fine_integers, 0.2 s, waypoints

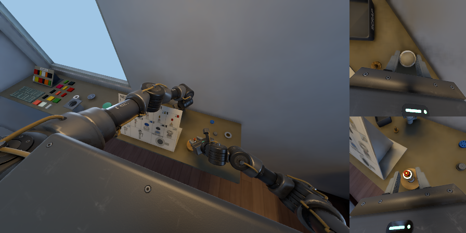R 429 13 962, 48 49 -72, 71 -70 0, 41. L 683 203 889, 36 34 -87, 69 -73 0, 41. Camera 119 25 1602, 55 20 -81, 34 -94 0
42912,1296,96244,-24657,-10317,-9905,4118,68341,20318,88882,-26596,-10548,-7143,4110

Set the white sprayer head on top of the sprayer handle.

42889,1307,96215,-24658,-10317,-9908,4119,68259,20287,88914,-26601,-10545,-7145,3813
